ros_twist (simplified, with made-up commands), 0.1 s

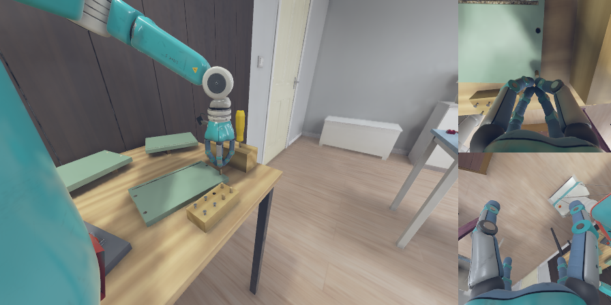R 305 -457 529, 0 0 -100, 0 100 0, 126, tips 0 -73 123, 72 0 123, 0 72 123, -72 0 123. L 403 373 65, 0 1 -100, 71 71 0, 4, tips 0 10 124, 10 0 125, 0 -8 124, -8 0 124. Base. Head 46 26. Camera 140 66 290, 63 65 -43, 72 -70 0

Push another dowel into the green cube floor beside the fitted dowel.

right_twist: {linear: {x: 0.000, y: 0.000, z: 0.000}, angular: {x: 0.00, y: 0.00, z: 0.00}}
right_gripper: {position: 0.126}
right_thumb: {thumb_x: 0.000, thumb_y: 0.000, thumb_z: 0.000}
right_index: {index_x: 0.000, index_y: 0.000, index_z: 0.000}
right_middle: {middle_x: 0.000, middle_y: 0.000, middle_z: 0.000}
right_ring: {ring_x: 0.000, ring_y: 0.000, ring_z: 0.000}
left_twist: {linear: {x: -0.129, y: -0.155, z: 0.031}, angular: {x: 0.00, y: 0.00, z: 0.18}}
left_gripper: {position: 0.021}
left_thumb: {thumb_x: 0.000, thumb_y: 0.011, thumb_z: 0.000}
left_index: {index_x: 0.000, index_y: 0.000, index_z: 0.000}
left_middle: {middle_x: 0.000, middle_y: 0.000, middle_z: 0.000}
left_ring: {ring_x: -0.015, ring_y: 0.000, ring_z: 0.000}
cmd_vel: {linear: {x: 0.000, y: 0.000}, angular: {z: 0.00}}
head: {pan: 0.00, tilt: 0.00}
